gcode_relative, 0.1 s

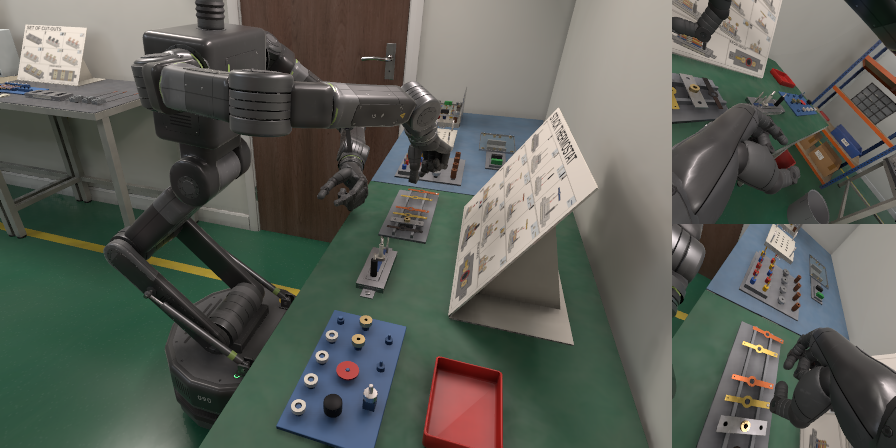R 549 -50 94, 0 0 -100, 26 96 0, 8, tips 18 30 106, 18 63 108, 6 44 74, -10 40 66, -21 39 60. L 368 -152 69, -42 -88 -21, -90 43 0, 19, tips 15 -23 125, 15 -71 125, 6 -44 74, -10 -40 66, -21 -39 60. Base. Camera 628 -962 491, -25 83 -50, 95 30 1

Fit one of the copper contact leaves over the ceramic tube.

T1 G91 G1 X0.3 Y1.5 Z-8.5 A0.1 B0.0 C2.5 S8.0
T2 G91 G1 X0.0 Y0.0 Z0.0 A0.0 B0.0 C0.0 S19.8
